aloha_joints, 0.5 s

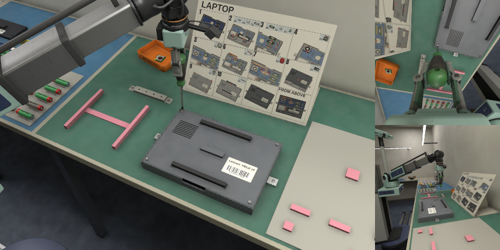R joints 39 105 135 135 0 -106 -145, 599 -438 209, 0 0 -100, -96 -28 0, 31. Torso joints 577. Base. Camera -59 -847 820, 58 35 -74, 46 -88 -6
[0.673, 1.840, 0.135, 0.135, -0.001, -1.843, -2.527, 0.32, 0.577, 0.000, 0.000, 0.000]

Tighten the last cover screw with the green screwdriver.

[0.674, 1.830, 0.133, 0.133, 0.001, -1.831, -1.749, 0.22, 0.577, 0.000, 0.000, 0.000]
